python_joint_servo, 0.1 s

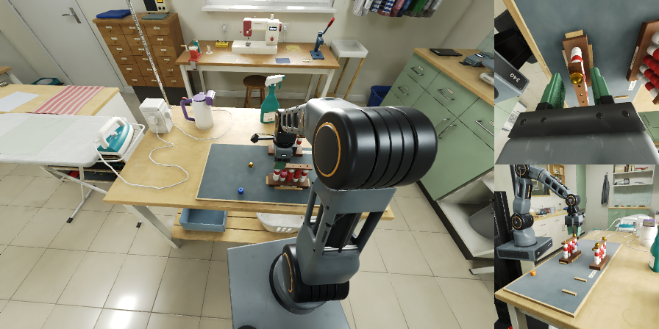R joints 6 9 118 0 53 -83, 432 -38 154, 0 0 -100, 97 -22 0, 44. Torso joints 510. Base. Camera 15 154 672, 63 -10 -77, -16 -99 0
arm.servo_j([0.102, 0.154, 2.068, -0.002, 0.918, -1.445])
arm.gripper.move(0.044)
torso.move(0.510)
base.move(0.000, 0.000, 0.000)

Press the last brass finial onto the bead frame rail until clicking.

arm.servo_j([0.102, 0.146, 2.063, -0.002, 0.930, -1.445])
